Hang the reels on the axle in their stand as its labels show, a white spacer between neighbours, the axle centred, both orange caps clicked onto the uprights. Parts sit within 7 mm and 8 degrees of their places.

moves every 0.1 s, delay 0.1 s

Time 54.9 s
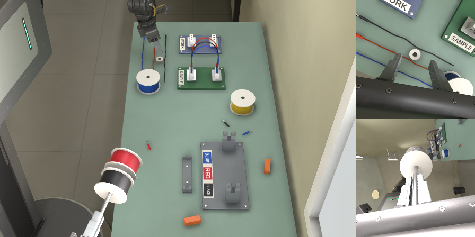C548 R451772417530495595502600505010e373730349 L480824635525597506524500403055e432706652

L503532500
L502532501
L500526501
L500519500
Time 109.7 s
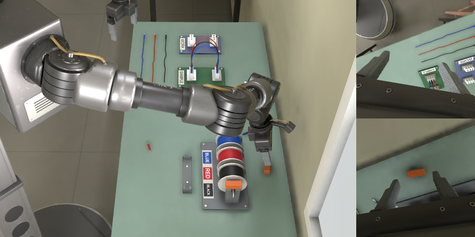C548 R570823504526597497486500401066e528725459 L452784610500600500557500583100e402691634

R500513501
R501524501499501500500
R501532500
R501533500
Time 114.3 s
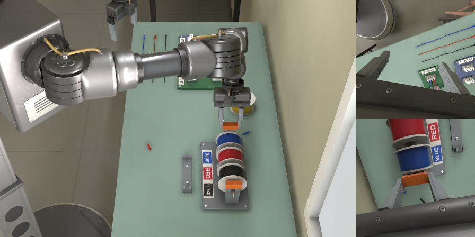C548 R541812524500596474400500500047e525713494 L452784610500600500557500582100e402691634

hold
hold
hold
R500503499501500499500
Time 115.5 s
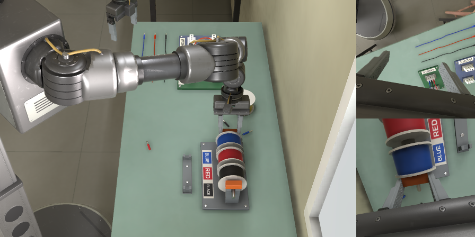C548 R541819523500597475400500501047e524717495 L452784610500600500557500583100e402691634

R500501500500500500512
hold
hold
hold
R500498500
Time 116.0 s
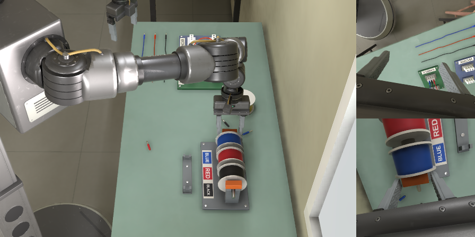C548 R541820523500597474400500501059e524717495 L452784610500600500557500583100e402691634

R500488500502500500500
R500480500505500500500
R500484500511500500500
R499494500516500500460
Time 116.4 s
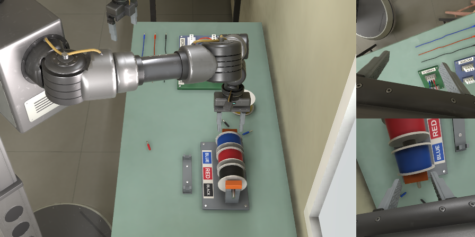C548 R541816523500597477400500501059e526714491 L452784610500600500557500582100e402691634

R500499500516500500460
R500500500513500500460
R500500501508500500460
R500501501503500500464
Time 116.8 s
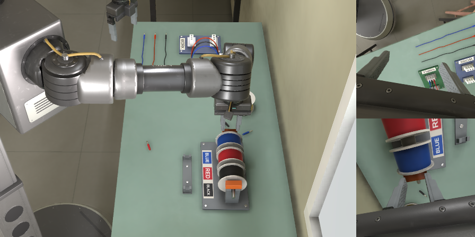C548 R541814523500600499400500501029e530713475 L453784610500600500557500582100e402691634

R500504501
R499508500
R499507499
hold
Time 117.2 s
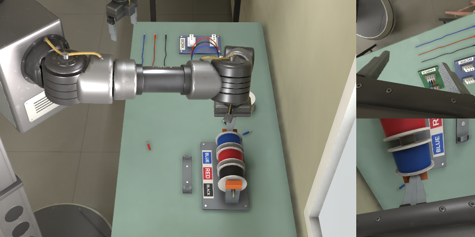C548 R541816524500600500400500501000e530714473 L452784610500600500556500583100e402691634

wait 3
R500503499
hold
hold
R500508499
R500512499
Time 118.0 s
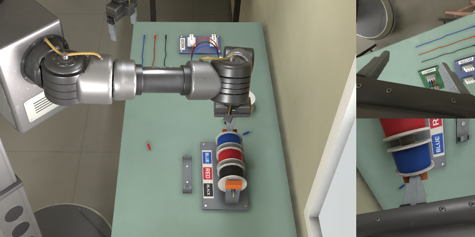C548 R541816524500600500400500501000e530714473 L452784610500600500557500583100e402691634

R500517499
R500521499
R500522499
hold
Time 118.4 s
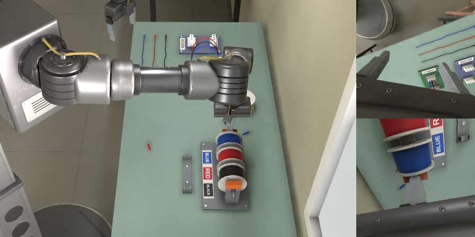C548 R541816524501600500400501501000e529715474 L451784610501600500557500582100e402691634

R504503501500500501510
R504503501500500501505
hold
hold
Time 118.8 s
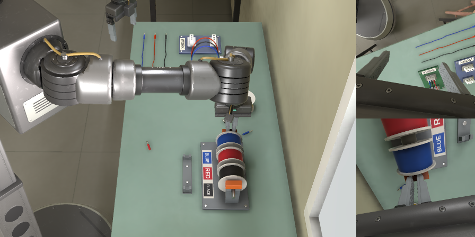C548 R542816524500600500400500501011e529715474 L452784610500600500557500582100e402691634

hold
hold
R501491501
R500477501500500500540
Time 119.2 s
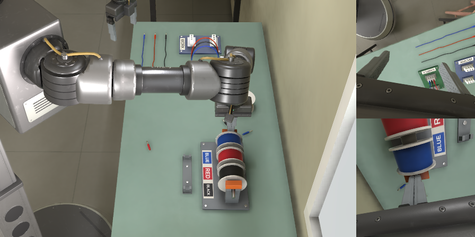C548 R541816524501600500400501501000e529715474 L452784610500600500556500583100e402691634

R500462500500500499540
R498456499500500500540
R499460499500500500540
R500470500500500500540e502480497
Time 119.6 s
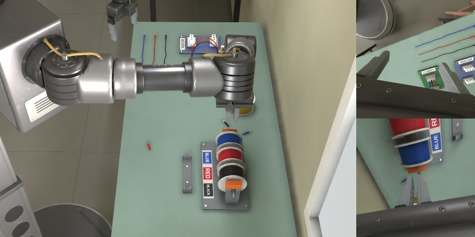C548 R542804524501600500400501501016e531708471 L453784610500600500556500583100e402691634

R500484500500500500540
hold
hold
hold
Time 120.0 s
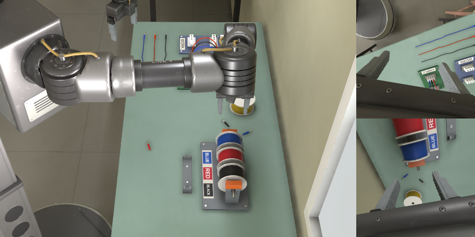C548 R541796524501600500400501501070e531702469 L453784610500600500556500583100e402691634

R500500500
hold
hold
hold
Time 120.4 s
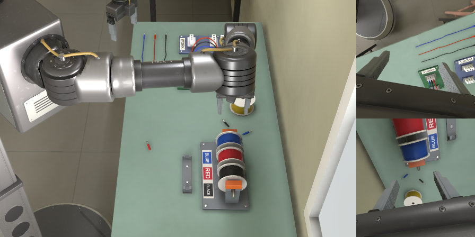C548 R541796524501600500400501501070e531702469 L452784610500600500557500582100e402691634

hold
hold
hold
hold
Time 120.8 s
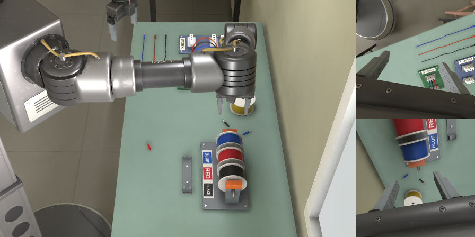C548 R541796524501600500400501501070e531702469 L453784610500600500557500582100e402691634

hold
hold
hold
hold
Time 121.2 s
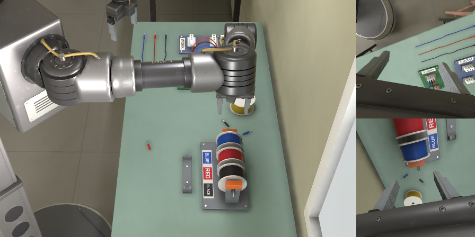C548 R541796524501600500400501501070e531702469 L452784610500600500557500582100e402691634

done
